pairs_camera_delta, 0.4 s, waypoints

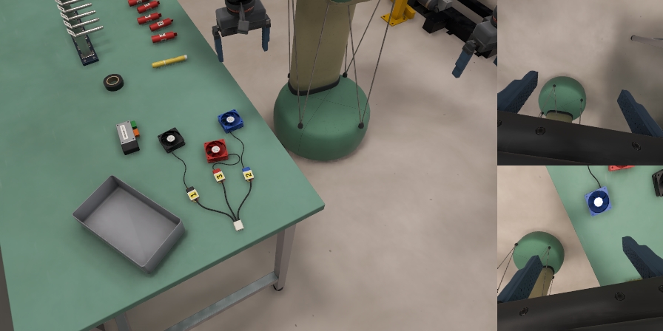R -15 -297 957, 3 54 84, -95 28 -15, 110. L 570 -247 917, 3 56 83, -95 27 -14, 110. Camera 1720, -3 -55 -84

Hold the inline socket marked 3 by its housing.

R: position x=-12 y=+57 z=-5 rotation rx=+2.1 ry=-1.5 rz=-0.9 grip=-48 | L: position x=-76 y=+30 z=+5 rotation rx=-8.2 ry=+3.7 rz=+8.5 grip=-40
